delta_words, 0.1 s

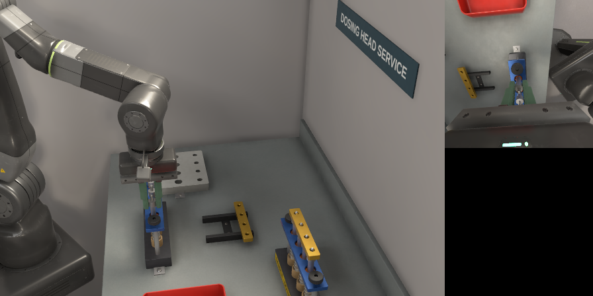R -160 665 898, -2 99 10, -99 0 -15, 15. Camera 809, -1 51 86, 100 2 0

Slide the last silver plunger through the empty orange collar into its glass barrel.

R right 0 tipaway 0 open 14
